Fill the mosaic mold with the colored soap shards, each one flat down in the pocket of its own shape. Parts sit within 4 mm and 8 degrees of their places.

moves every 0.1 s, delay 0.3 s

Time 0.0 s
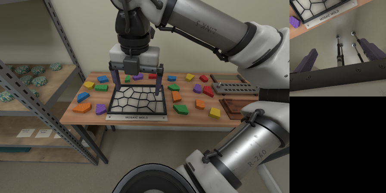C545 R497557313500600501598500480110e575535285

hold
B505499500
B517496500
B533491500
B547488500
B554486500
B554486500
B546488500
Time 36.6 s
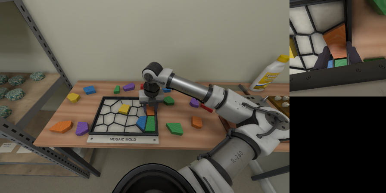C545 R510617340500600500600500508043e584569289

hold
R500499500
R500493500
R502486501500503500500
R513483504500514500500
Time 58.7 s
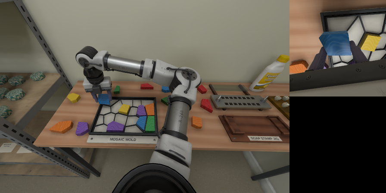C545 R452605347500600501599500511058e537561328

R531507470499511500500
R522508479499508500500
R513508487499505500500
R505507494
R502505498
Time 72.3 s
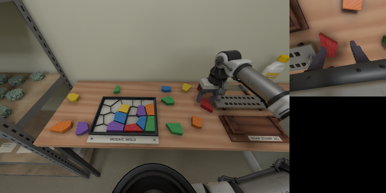C545 R581608348500600499400500501061e592557259

R500501501
hold
hold
R499504500
R499508500
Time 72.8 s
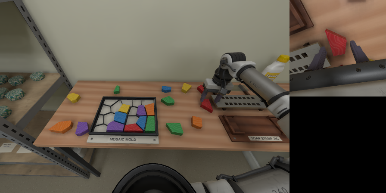C545 R589611351500600500401500514061e592558261

R499512499
R499514499
R499513499
R500511500
R500507500
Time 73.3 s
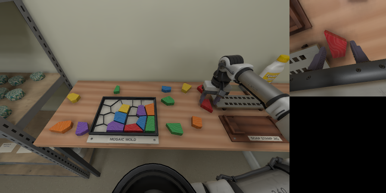C545 R588615350500600500401500514061e592559260

R500504500500500500485
hold
hold
hold
hold
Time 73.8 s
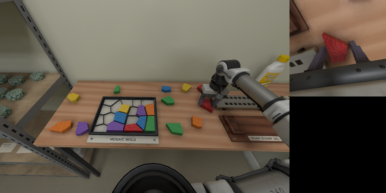C545 R588619350500600500401500514061e593561260

hold
R500499500
R500492500
R497483500500499500500
R481476501500493500500
R461474502500486500500
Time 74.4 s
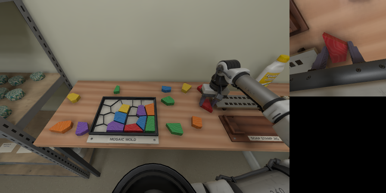C545 R588619350500600500401500514050e593562260

R442479504500480500500e496493512
R431486504500476500500
R425493504499473501500
R424495503499473500500
R424496503500473500500
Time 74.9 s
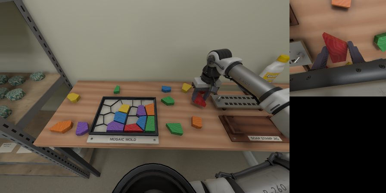C545 R571608352500600500400500493050e591556263

R424497503500473501500
R424498504500472501500
R425499504500473501500
R425499504500473500500
R425500504500473500500
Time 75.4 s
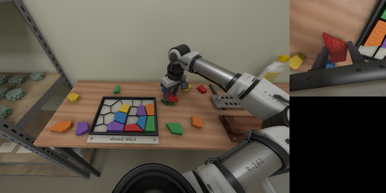C545 R532605354500600500415500447050e586554279

R424501504500473501500
R425502504500473501500
R425503504500473501500
R426504504500473500500
R430506503501475500500
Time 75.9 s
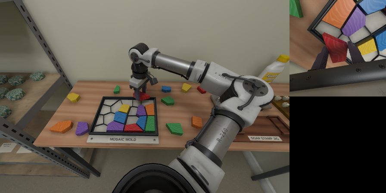C545 R494605356500600500449500414050e570553303

R438508503501478501500
R456509503501484501500
R474508502500490501500
R489507501
R497505500500499500500
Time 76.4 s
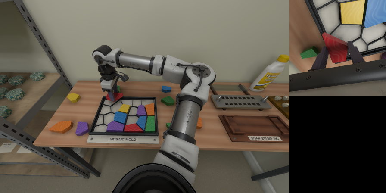C545 R459608358500600500491500400050e544555323

hold
hold
hold
hold
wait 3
R501502499
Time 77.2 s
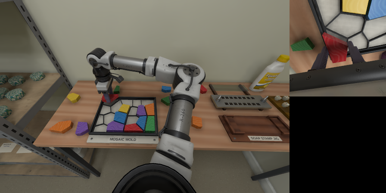C545 R455611358500600500496500400050e539557326

R501505499
R501508499
R501508499500500499500
R501507499
R500506500
R500505500
R500505500
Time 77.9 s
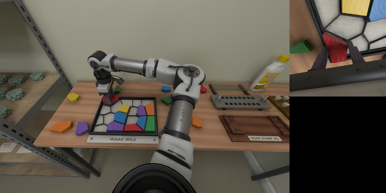C545 R455614358501600500496500400050e539558326

R500504500
R500503500
R500502500
hold
hold
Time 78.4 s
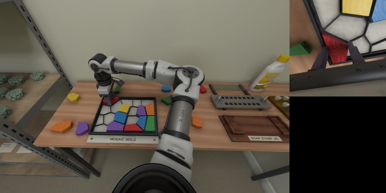C545 R455617358501600500497500400050e539559326

R500501500499500500510
R500501500499500500506
hold
hold
hold
hold
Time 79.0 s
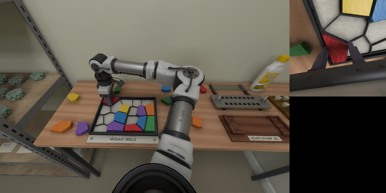C545 R455617358500600499496499400050e539559327

hold
hold
R500496500
R501489500
R512483502500506500500
R530482506501516500500
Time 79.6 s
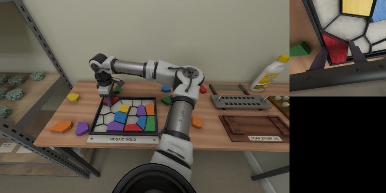C545 R455617358501600499496499400056e539559327

R548485509501525500513e535493481
R559489511500531500500
R563493512500533500500
R564495513500534500500
R564495513500534500500
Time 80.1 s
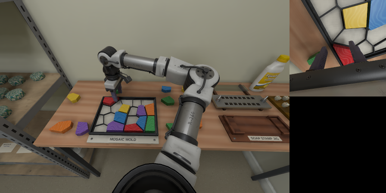C545 R469609360500600500472500404056e547556322

R565496513500534500500
R565497513500533499500
R564498513500533499500
R564499513500534500500
R564499512500534500500
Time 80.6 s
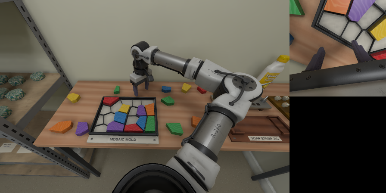C545 R502607366500600500422500437069e566554307

R564499513500534500500
R564499513500533499500
R565500513501533499500
R565501513501534499500
R565502513501534500500
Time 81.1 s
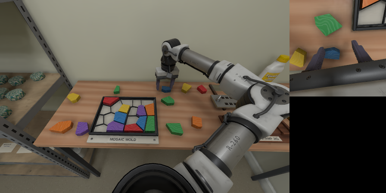C545 R534606373499600499400499492069e577552294

R564502513500534500500
R564502513500533500500
R564502513501533499500
R562504512501532499500
R558506512501530499500
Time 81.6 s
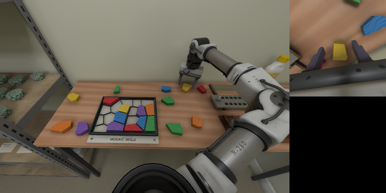C545 R567607379499600499413500550069e580553289

R546508510500524499500
R530509507500516499500
R514507504500508500500
R505503502
hold
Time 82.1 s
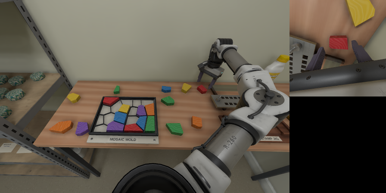C545 R595610384500600500448500586069e578556295

R499500500500500499500
hold
R500500500
R499503500
R497507501
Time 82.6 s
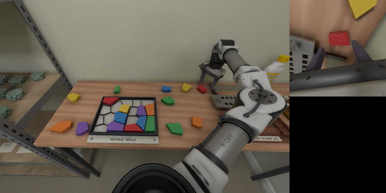C545 R598612384500600500452500588069e577558297

R496512501
R497516501
R498517500
R499515500
R500511500
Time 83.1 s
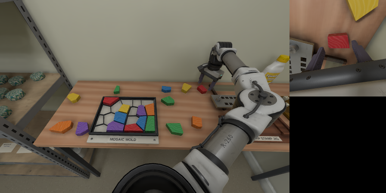C545 R597614384500600500452500588069e577559296

R500507500
R500503500500501500485
hold
hold
hold
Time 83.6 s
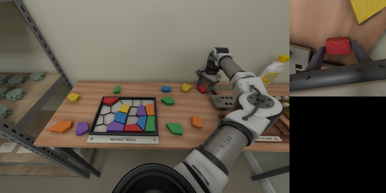C545 R596621384500600500452500588069e578562296

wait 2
R500496500
R500490500
R494481498500496500500
R485473494500490500500
R472473489500481500500
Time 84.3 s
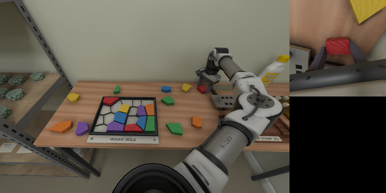C545 R596621384500600500453500588057e578562296

R460479483500472501500e510488480
R451487481499466501500e510493479
R449492479499465501500
R448494479499464500500
R448496479499464500500
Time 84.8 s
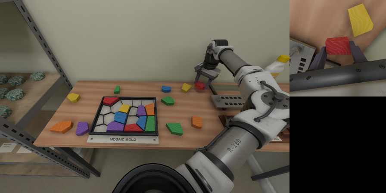C545 R586609381500600500433500574057e580555290

R448496479499464501500
R448497479499464501500
R448498479499464501500
R448498480500464501500
R448499480500465501500
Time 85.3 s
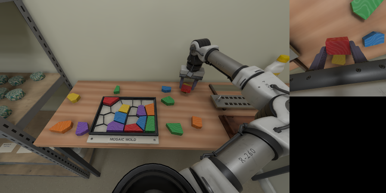C545 R560606370501600500402501521057e583552283

R448500479500465500500
R448500479499465500500
R449501480499464500500
R449501480499464501500
R449502479500464501500
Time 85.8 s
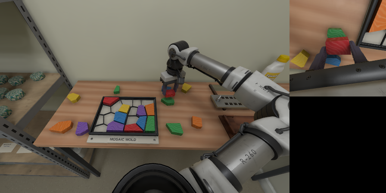C545 R534605360500600501409501459057e583552284

R449503479500465501500
R449504480500465500500
R451505481499466500500
R455506482499469500500
R464508485500475501500
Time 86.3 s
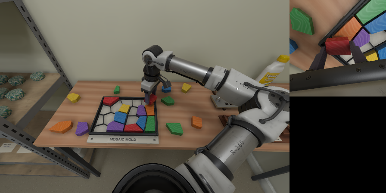C545 R508605350500600500451500413057e578554293

R476509490500483501500
R488508495500491500500
R495505498500497500500
R499503500
hold
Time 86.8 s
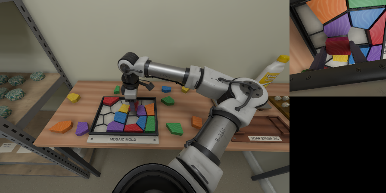C545 R488608343500600500496500400057e569556305

hold
hold
R501503501
R501506502500501501500
R500509502
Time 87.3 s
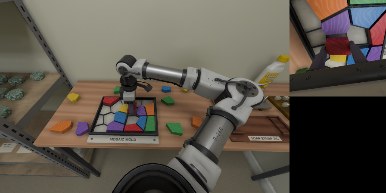C545 R486611342500600500501500400057e569557306

R500511501
R500510500500500501500
R500509500
R500507500
R500506500
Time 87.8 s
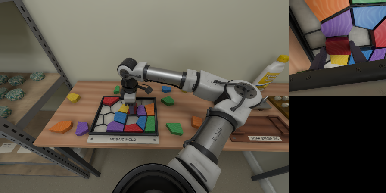C545 R487615343499600500500500400057e569559306

R500504500
R500503500
hold
hold
hold
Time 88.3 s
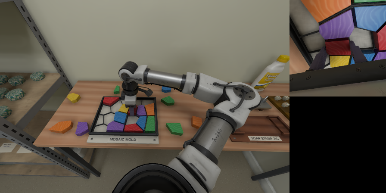C545 R487618343498600500500500400057e570561306

R500500500500500500510
R500500500500500500505
hold
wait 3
R500496500
R500490500
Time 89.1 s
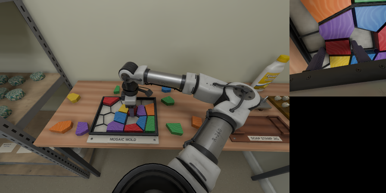C545 R487618343498600500500500400062e570561306

R508483496500505500500
R522480490500513499500
R537481483499522499511
R547487477499529500500e532494453
R553493475499532500500e534497444
